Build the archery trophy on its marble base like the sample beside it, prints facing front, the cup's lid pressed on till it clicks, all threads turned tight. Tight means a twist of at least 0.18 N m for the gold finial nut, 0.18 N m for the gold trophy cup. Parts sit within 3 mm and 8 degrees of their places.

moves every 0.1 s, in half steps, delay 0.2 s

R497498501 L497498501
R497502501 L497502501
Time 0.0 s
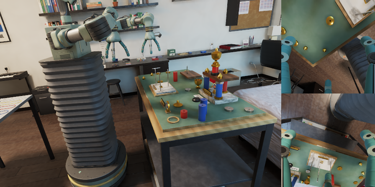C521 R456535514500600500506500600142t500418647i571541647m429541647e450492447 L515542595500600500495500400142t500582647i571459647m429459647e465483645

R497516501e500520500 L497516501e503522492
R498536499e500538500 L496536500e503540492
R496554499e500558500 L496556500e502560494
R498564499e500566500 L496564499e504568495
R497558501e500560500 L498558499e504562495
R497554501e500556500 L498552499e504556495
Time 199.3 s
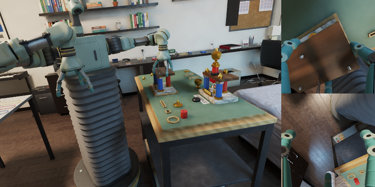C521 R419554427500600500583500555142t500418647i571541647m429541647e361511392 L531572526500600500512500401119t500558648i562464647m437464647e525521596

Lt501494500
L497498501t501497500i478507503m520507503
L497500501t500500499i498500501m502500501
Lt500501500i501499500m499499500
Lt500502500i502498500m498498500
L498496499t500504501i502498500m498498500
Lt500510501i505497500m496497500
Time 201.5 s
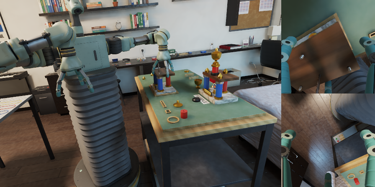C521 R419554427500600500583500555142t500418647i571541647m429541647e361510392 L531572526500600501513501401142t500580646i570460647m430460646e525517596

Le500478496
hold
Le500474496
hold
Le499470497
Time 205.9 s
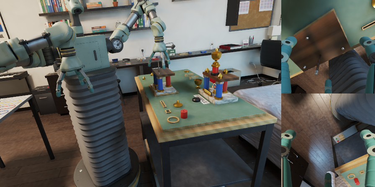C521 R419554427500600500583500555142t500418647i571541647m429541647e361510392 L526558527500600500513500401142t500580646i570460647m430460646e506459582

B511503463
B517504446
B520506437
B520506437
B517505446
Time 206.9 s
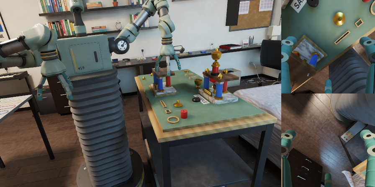C521 R403554417500600500594500533142t500418647i571541647m429541647e338510397 L532558488500600500488500401142t500580646i570460647m430460646e526459547

hold
hold
hold
hold
hold
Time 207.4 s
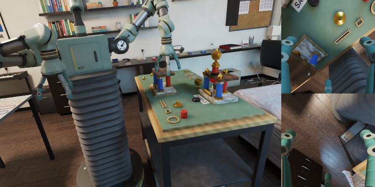C521 R403554417500600500594500533142t500418647i571541647m429541647e338510397 L532558488500600500488500401142t500580646i570460647m430460646e526459546

hold
hold
L497498501
hold
L507492505500496500500t500492500i494503500m507504500
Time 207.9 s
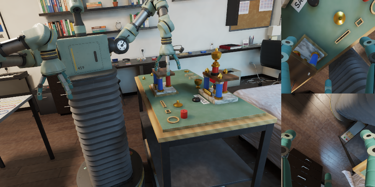C521 R403553418500600500594500533142t500418647i571541647m429541647e338510397 L532558488500600500488500401142t500580646i570460647m430460646e526459546

L525478513500488500500t500488500i490505500m511506500
L551460523500476500500t500488500i490505500m510506500
L577444533500464500500t500492500i491505499m510505500e484500537
L596432540500456500500t500495500i491505499m510506500e489508543
L607426544500450500500t500496500i491505500m510506500e490506533
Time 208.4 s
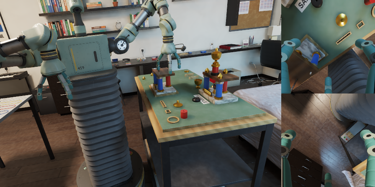C521 R403554417500600500594500533142t500418647i571541647m429541647e338510397 L537554490500600500496500400121t500568647i560465647m441466647e524458550

L609422546500448500500t500495500i490506500m510506500
L611422547501448498500t500493500i489506500m510506500
L611420547501448498500t500492500i490506500m510506500
L611422545501448498500t500492500i490506500m510506500
L615432547501446498500t500492500i490506500m510506500
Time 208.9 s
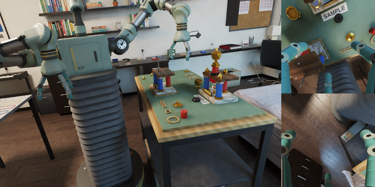C521 R403553418500600500594500533142t500418647i571541647m429541647e338510397 L560539499500600499532500405094t500560647i545473647m455474647e522458555

L621450549501444498500t500492500i490506500m511506500
L622484551501444498500t500491500i490506500m510505500
L616524549501446498500t500489500i496503500m505502500
L607562546501452498500t500488500i495503500m504502500
L599586543503454499500t500488500
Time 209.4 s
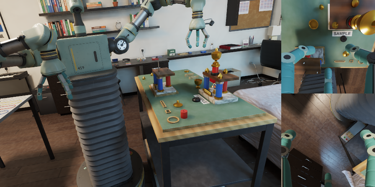C521 R403554418500600500594500533142t500418647i571541647m429541647e338510397 L585529509500600499566500425064t500547647i532482647m469482647e528461547

L594598541501456498500t500496499i493504498m507505498
L591600538501458498500t500498500i499501500m501501500
L581606534501462498500t500495498i494503498m506503498
L568614529501468498500t500487497i487507496m512507496
L549624522501476498500t500499500i500499500m499499500
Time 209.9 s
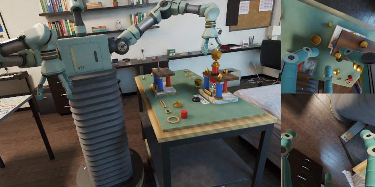C521 R403553418500600500594500533142t500418647i571541647m429541647e338510397 L606548517500600500587500450048t500536646i527485646m474485646e542479541

L527632514t500502502i505497502m494497502
L510630508t500505502
L499622504m495497501
L497604503
L495582502
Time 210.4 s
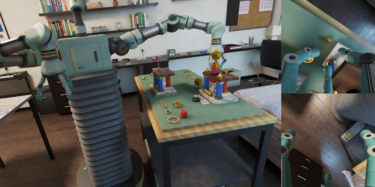C521 R403554418500600500594500533142t500418647i571541647m429541647e338510397 L615575520500600500593501462048t500533647i527484647m473484647e550498539

L497556503
L496528500
L496510500
hold
hold
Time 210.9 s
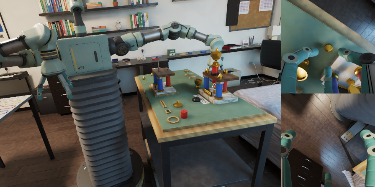C521 R403554418500600500594500533142t500418647i571541647m429541647e338510397 L615590521500600501593500462049t500533647i528484647m472484646e551506540

hold
hold
L495494502500498500500
L493494502
hold
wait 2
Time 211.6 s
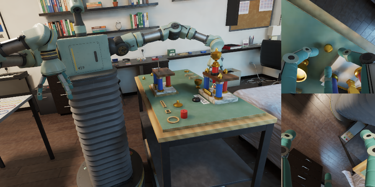C521 R403554418500600500594500533142t500418647i571541647m429541647e338510397 L615590520500600500593500463049t500533647i528484647m472484646e551506540

L494510504t500497500i497502500m502501500
L494526504498502499500t500495500i495503500m504502500
L496544505
L497550503t500495500i496503500m504502500
L497548503t500499500i499501500m501501500
L495540502500500500500t500494498i492505497m507504498
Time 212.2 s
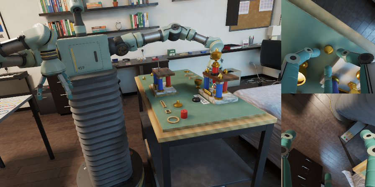C521 R403554418500600500594500533142t500418647i571541647m429541647e338510397 L615595520500600500593500462040t500528647i524486647m475485646e552511540

L495526502t500499500i499500500m502501500
L495516502t500494498i492504497m507504498
Lt500502501i502499501m499499501
Lt500501501i503499501
L495496502
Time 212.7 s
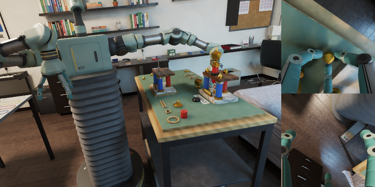C521 R403554417500600500594500533142t500418647i571541647m429541647e338510397 L615603521500600500593500462028t500523645i518489645m480489645e552515538

hold
Li501499500
hold
Lt500495500i495502500m504503500
Li496502500
Lt500495500i496502500
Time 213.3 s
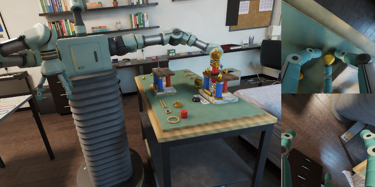C521 R403554418500600500594500533142t500418647i571541647m429541647e338510397 L615603521500600500593500462033t500524647i521488647m479487646e552515538

Lt500495500i496503500m504502500
Lt500499500i496503500m501500500
Li496503500
Lt500498499i499500499m502502499
Lt500492497i494503497m508505497
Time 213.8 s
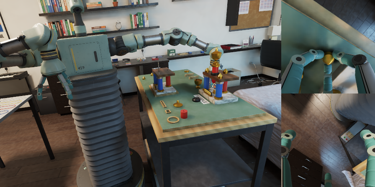C521 R403554418500600500594500533142t500418647i571541647m429541647e338510397 L615603521500600500593500462024t500520647i516491647m482489647e552515538

Lt500489495i490505494m512508494
Lt500490496i490506495
Li489506495m511508494
Lt500491496
Lt500490496m512508494
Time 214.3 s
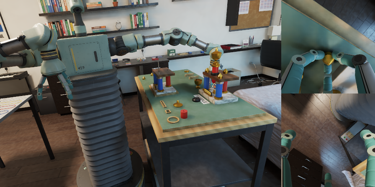C521 R403554418500600500594500533142t500418647i571541647m429541647e338510397 L615603521500600500593500462021t500518646i515491646m483489646e552515538

hold
Li489506494
Lm512509494
L495490502t500489495i488507493m513509493
L495470502
L493446502m513510493
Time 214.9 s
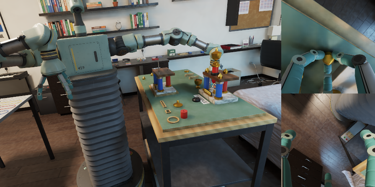C521 R403554418500600500594500533142t500418647i571541647m429541647e338510397 L615603521500600500593500462020t500518647i515492646m483490646e552515538

L489426502500496500500m514510493e493444508
L482416504500492500500t500488495i487507494
L476410506500486500500t500488494i487507493m515510492
L460400509500476500500
L443392515500460500500
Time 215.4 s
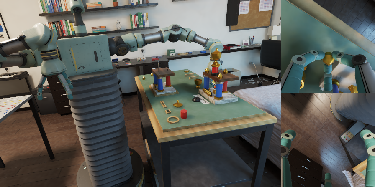C521 R403553418500600500594500533142t500418647i571541647m429541647e338510397 L614592521500600500593500464020t500518647i514492646m483490647e551504541

L420400520500444500500
L405418527500432500500
L394442527501424503500
L392458526501422503500
L393468525499420502500
